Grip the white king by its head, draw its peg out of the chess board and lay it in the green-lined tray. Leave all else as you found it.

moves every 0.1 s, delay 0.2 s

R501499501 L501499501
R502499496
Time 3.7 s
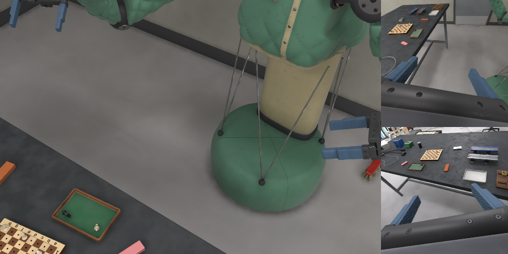C548 R396650473491546411400495507110e430719599 L569656384413543525539529587110e679732416

R502499488501501500500
R503499476502501499500
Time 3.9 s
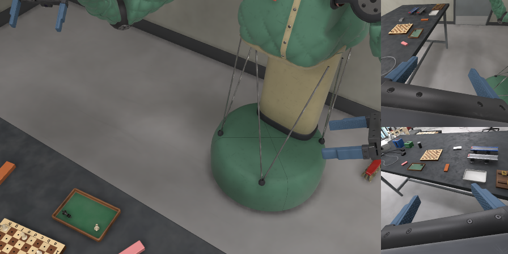C548 R397650472491546411400495507110e430719599 L569656384413543525539529587110e679732416

R504499466503502499500
R506500457504503499500e486492460
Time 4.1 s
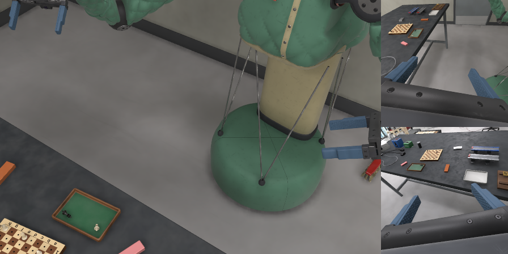C548 R397650469490547412400495508110e429719597 L569656384413543525539529587110e679732416

R507501451505503499500e487492452
R507502446505503498500e488491447
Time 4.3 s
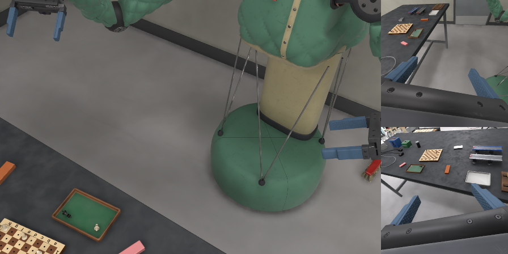C548 R398650461490549413401496509110e426717592 L569656384413543525539529587110e679732416

R506503445505503498497e491491446
R507503445505503499500e494492445
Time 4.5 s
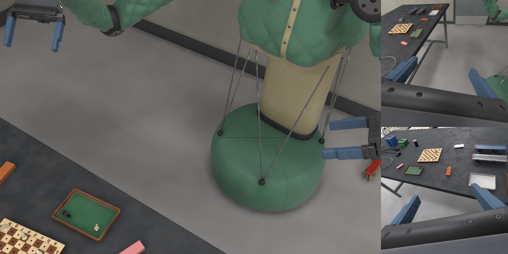C548 R399651447488553416401497512110e422714577 L569656384413543525539529587110e679732416

R507504447505504499481e497493446
R507505447504504498500e500493447
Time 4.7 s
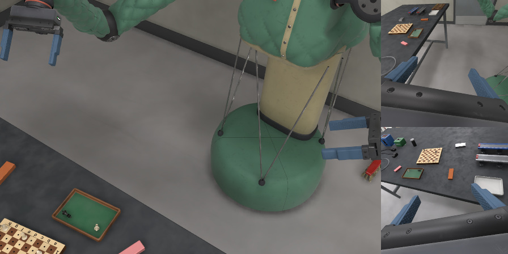C548 R400652437488556418401497513109e421713571 L569656384413543525539529587110e679732416

R506506447504503498485e503492447 L500498501
R506507446505503499500e505491448
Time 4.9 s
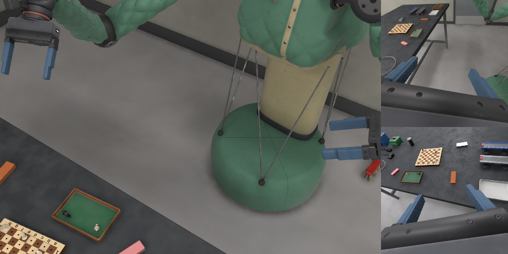C548 R402654426486559421401498516091e420711560 L569656384413543525539529587110e679732416

R506509446505503499484e507491448
R506510447505503498500e509491450
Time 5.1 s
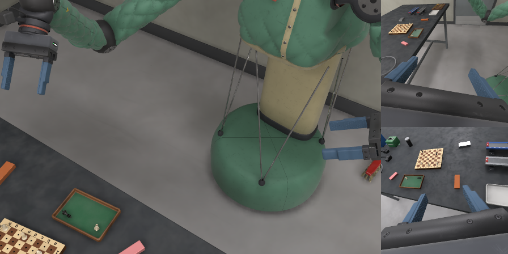C548 R403656411485563424402498518076e421708543 L569656384413543525539529587110e679732416

R506512447504504498485e511491450
R506513449504504499500e512490454
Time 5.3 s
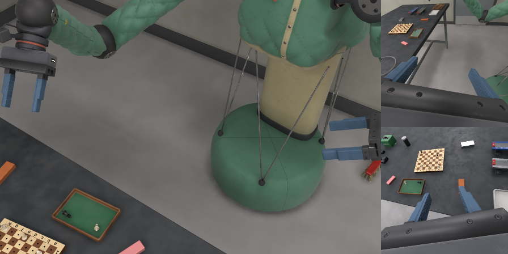C548 R405658399484566427402499520060e423705533 L569656384413543525539529587110e679732416

R506515447505503499484e514489453
R505516449505503498500
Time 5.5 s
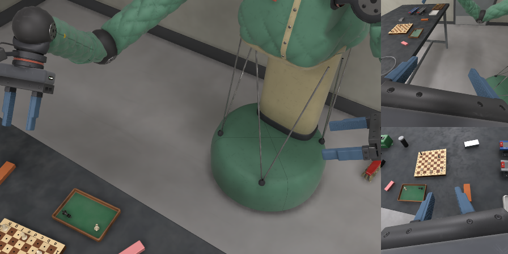C548 R406661391483568429403499523045e424704528 L569656384413543525539529587110e679732416

R505518450504503498495
R505520450504504498500
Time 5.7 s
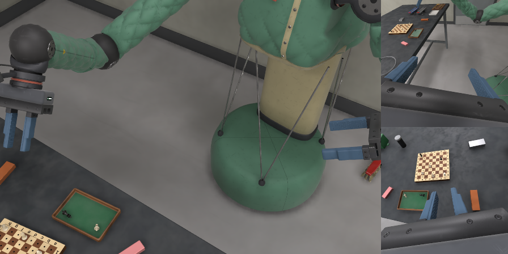C548 R407664379482571432403499524029e426702518 L569656384413543525539529587110e679732416

R505523452505504499500
R505524456504503499500
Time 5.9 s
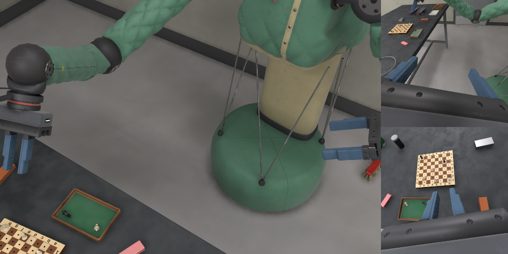C548 R408668368482574435404500527024e429699510 L569656384413543525539529587110e679732416

R504523464503503499500e520493467
R502519475503502499500 L500498502
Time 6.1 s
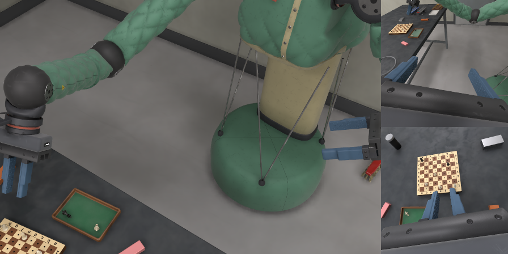C548 R410674357481577439404500529024e433696501 L569656384413543525539529587110e679732416

R502515483502501499500
R500508492
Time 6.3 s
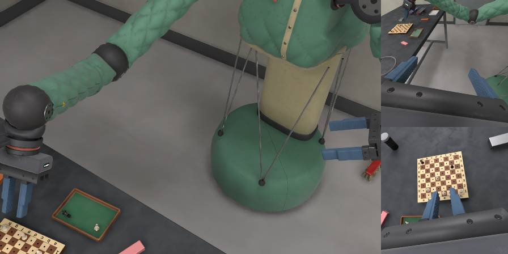C548 R410679350480578441405500531024e436694495 L569656384413543525539529587110e679732415

hold
hold
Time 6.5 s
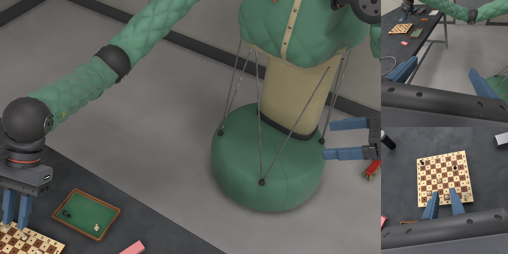C548 R411682347481579442405500531024e438693491 L569656384413543525539529587110e679732415

hold
hold
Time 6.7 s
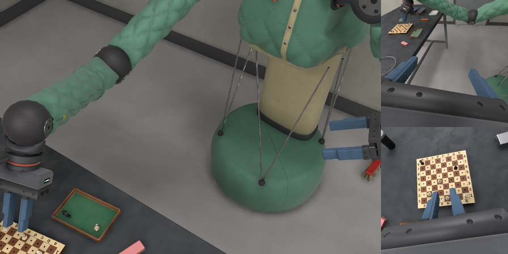C548 R411682346481579442405500532024e439693491 L569656384413543525539529587110e679732415

R500498501
R500497502
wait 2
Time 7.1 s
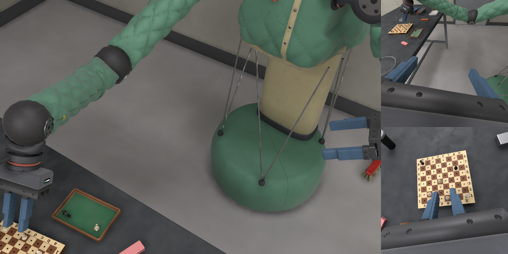C548 R411682346481579442405500532024e439693491 L569656384413543525539529587110e679732415

R500498502
hold
R500499502
R500506501500501500500
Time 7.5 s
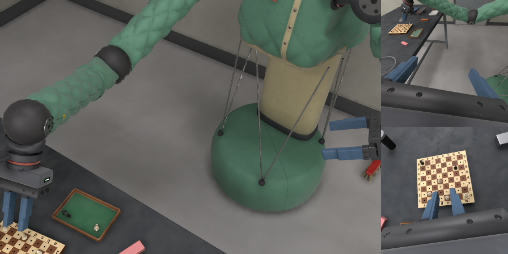C548 R411682347481579442405500532024e439693491 L569656384413543525539529587110e679732415

R500513501
R500516501
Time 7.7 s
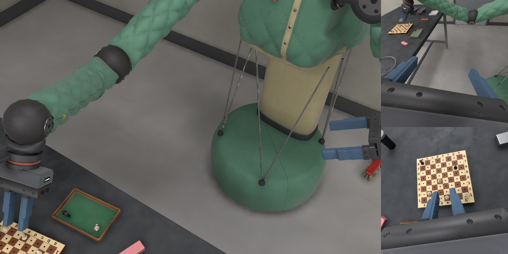C548 R411683347480579442405500532024e439694491 L569656384413543525539529587110e679732415

R499515501
R500511501
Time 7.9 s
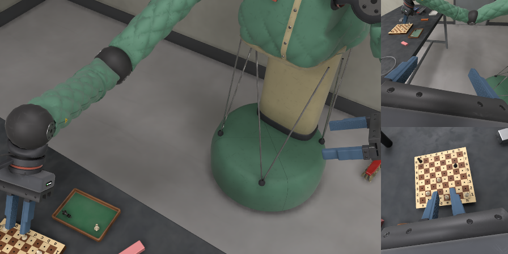C548 R411687347480579442405500532024e439695492 L569656384413543525539529587110e679732415

R500507502500500500497
R500503502
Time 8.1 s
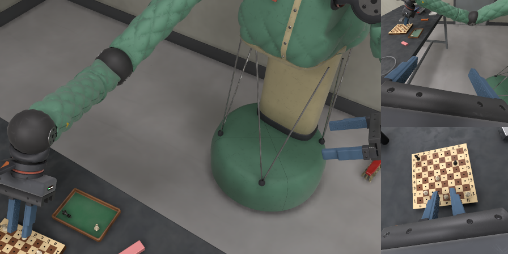C548 R411689347480579442405500532024e440696493 L569656384413543525539529587110e679732415

R500501501
R500499501500500500497
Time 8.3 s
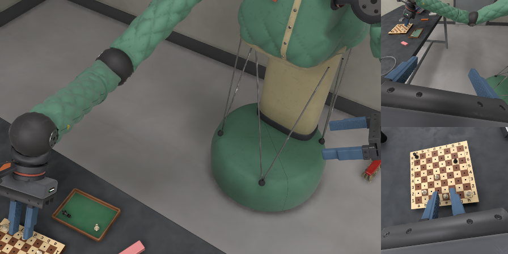C548 R411691347480579442405500532021e440697493 L569656384413543525539529587110e679732416

hold
R500498502500500500497
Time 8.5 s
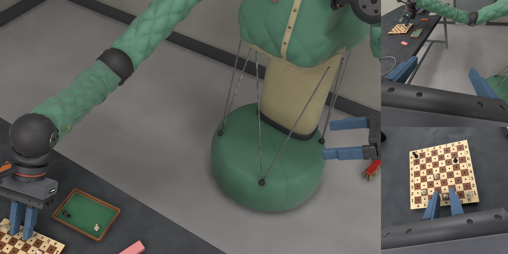C548 R411691347480579442405500532018e440697493 L569656384413543525539529587110e679732415

hold
R500498501500500500497
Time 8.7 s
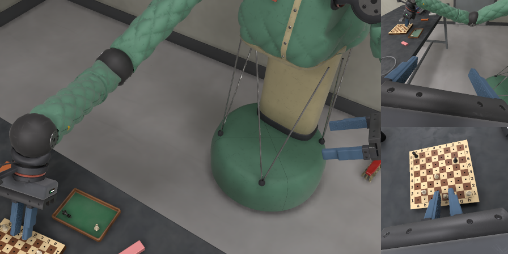C548 R411691347480579442405500532015e440697493 L569656384413543525539529587110e679732416

hold
R500498501500500500497
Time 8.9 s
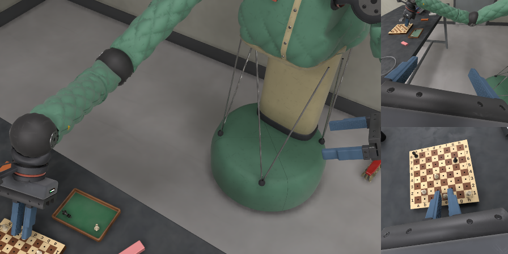C548 R411691347480579442405500532012e440697493 L569656384413543525539529587110e679732416

hold
R500499501500500500497
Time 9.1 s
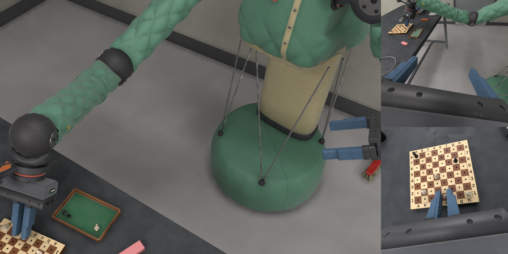C548 R411691347480579442405500532007e440697493 L569656384413543525539529587110e679732416

hold
hold
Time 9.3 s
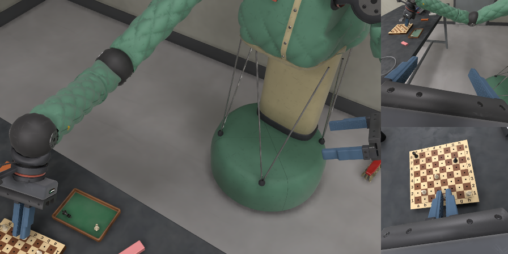C548 R411691347480579443405500532006e440697493 L569656384413543525539529587110e679732416

R500497502
R500495502
R500492501
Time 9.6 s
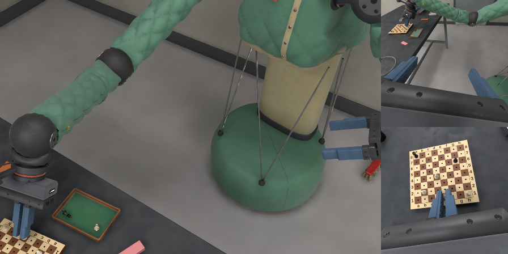C548 R411691347480579443405500532006e440697493 L569656384413543525539529587110e679732416

R500489501
R500485502e503495492
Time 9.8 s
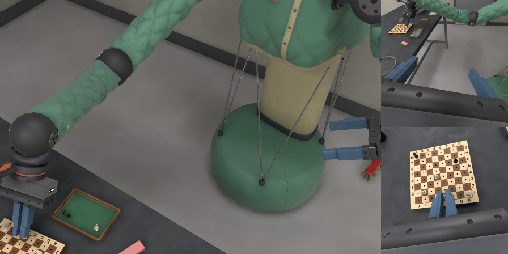C548 R411690347480579443405500532006e440697493 L569656384413543525539529587110e679732416

R500482502
R500483501
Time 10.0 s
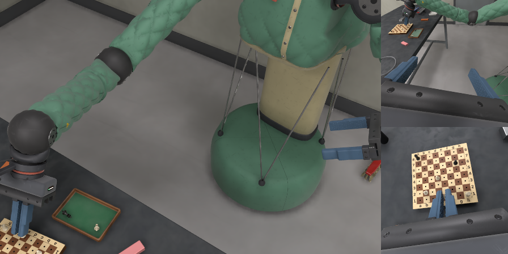C548 R411688347480579443405500532006e439696492 L569656384413543525539529587110e679732416

R500484501
R500490501
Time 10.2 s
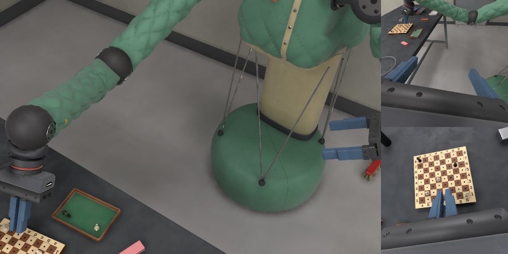C548 R411684347480579443405500532006e439694491 L569656384413543525539529587110e679732415

hold
hold
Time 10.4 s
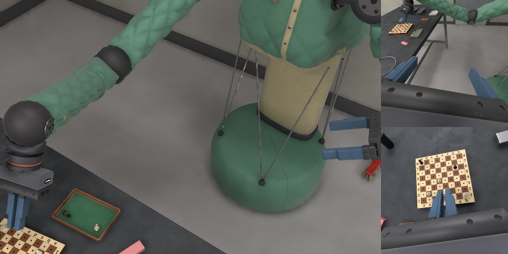C548 R411682347480579443405500532006e439693491 L569656384413543525539529587110e679732415

R506495505500499499500
R512492509502499499500
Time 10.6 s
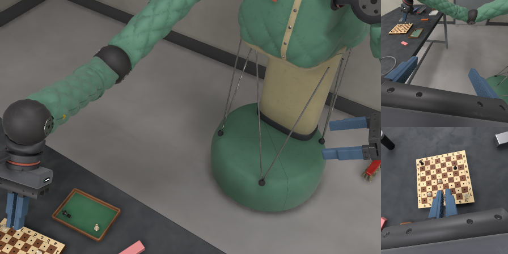C548 R411682347480579443405500532006e439693491 L569656384413543525539529587110e679732415

R520490514504499499500
R527491518505498498500
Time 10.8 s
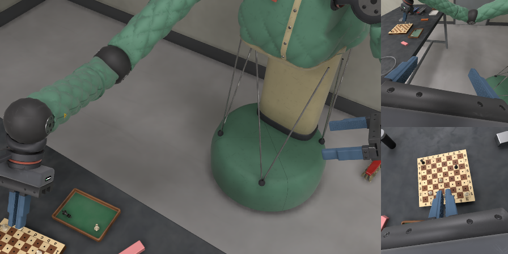C548 R412681348481580443405500532006e439693491 L569656384413543525539529587110e679732415

R535493522507497498500e498500503
R540498525508497497500e493497506
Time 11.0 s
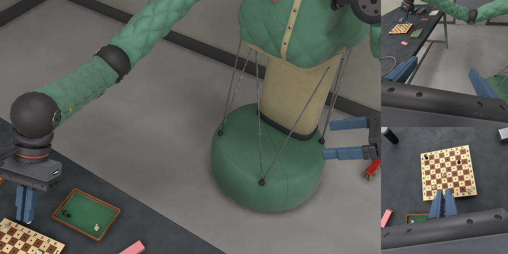C548 R419679352483582446405500530006e438693492 L569656384413543525539529587110e679732415

R541505526508497497500e494500508
R539513526508497497500e491498510
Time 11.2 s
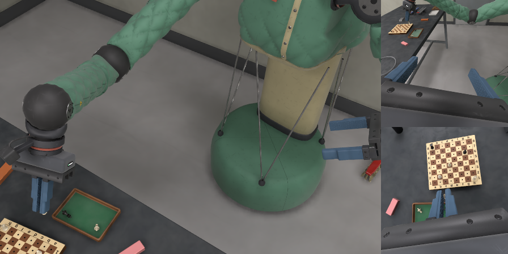C548 R427678357485585450404500528006e437693494 L569656384413543525539529587110e679732415

R531520520508497497500e494501509
R521523514507498497500
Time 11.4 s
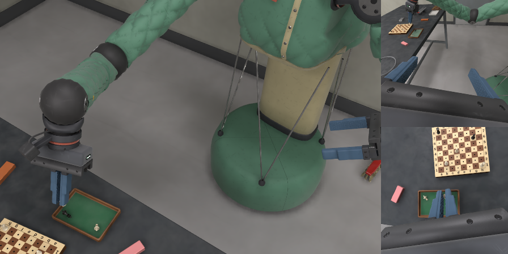C548 R434680361487588454404500527007e436693495 L569656384413543525539529587110e679732415

R512522508505498498500
R506517504503499499500
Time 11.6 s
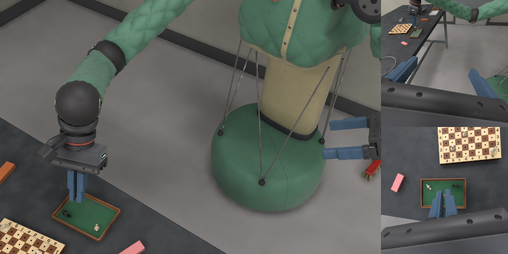C548 R440686365490591459403500525007e434695498 L569656384413543525539529587110e679732415

R501512502
R500509500501500499500
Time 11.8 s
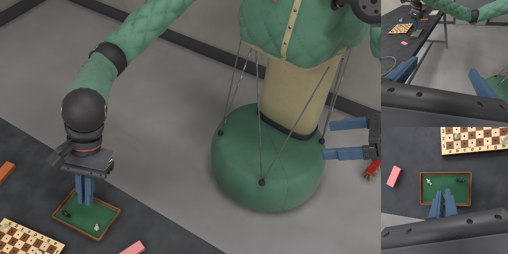C548 R442690365490592461403500524007e434696499 L569656384413543525539529587110e679732415

R499506497
R498504495
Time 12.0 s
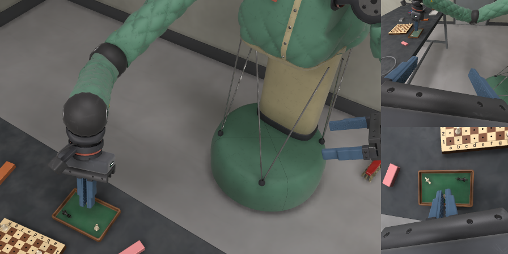C548 R442692365491592462403500524007e435696499 L569656384413543525539529587110e679732415

R498506493
R498507494
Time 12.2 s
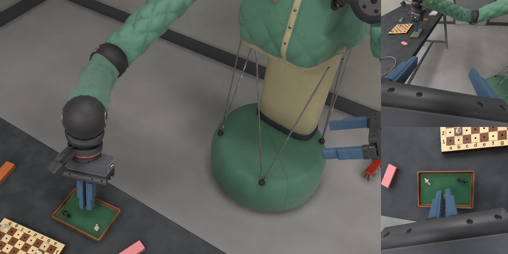C548 R441693364491592462403501524007e435696498 L569656384413543525539529587110e679732415

R499506496
R499504498
